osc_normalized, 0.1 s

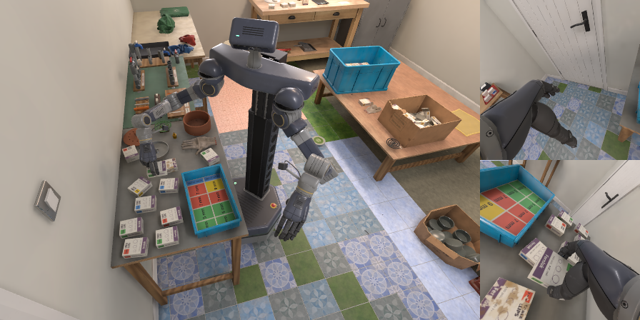R 490 -265 118, 0 -1 -100, 65 76 -1, 66, tips 15 7 124, 23 89 125, 7 89 125, -10 42 56, -22 41 51. L 463 425 265, 10 -15 -98, -98 -21 -7, 96, tips 15 12 123, 21 -106 124, 4 -106 125, -13 -107 122, -28 -104 102. Base. Camera 911 540 1070, -55 -38 -74, -58 82 1

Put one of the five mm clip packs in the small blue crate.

[-0.011, 0.148, 0.005, 0.000, 0.000, 0.000, -0.08, 0.000, 0.000, 0.000, 0.000, 0.000, 0.000, 0.000, 0.000, 0.000, 0.000, 0.000, 0.000, 0.000, 0.000, 0.000, 0.000, 0.000, 0.000, 0.000, 0.000, 0.000, -1.00, 0.000, 0.000, 0.000, 0.000, 0.000, 0.000, 0.000, 0.000, 0.000, 0.000, 0.000, 0.000, 0.000, 0.000, 0.000, 0.000, 0.000, 0.000]
